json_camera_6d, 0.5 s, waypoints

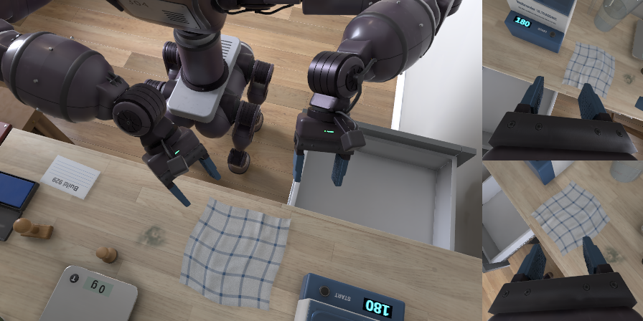R -82 46 605, 48 74 46, -73 63 -26, 64. L 136 25 574, -9 93 34, -99 -10 2, 60. Camera 1625, -2 -42 -91
{"right": {"position": [-0.082, 0.046, 0.605], "rotation": [0.487, 0.211, -0.848, -0.729, 0.633, -0.261], "gripper": 0.064}, "left": {"position": [0.136, 0.025, 0.574], "rotation": [-0.055, 0.341, -0.939, -0.995, -0.102, 0.021], "gripper": 0.060}}

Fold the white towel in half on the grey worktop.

{"right": {"position": [-0.082, 0.047, 0.605], "rotation": [0.486, 0.211, -0.848, -0.728, 0.635, -0.260], "gripper": 0.060}, "left": {"position": [0.096, 0.086, 0.590], "rotation": [-0.216, 0.373, -0.902, -0.961, -0.247, 0.128], "gripper": 0.060}}
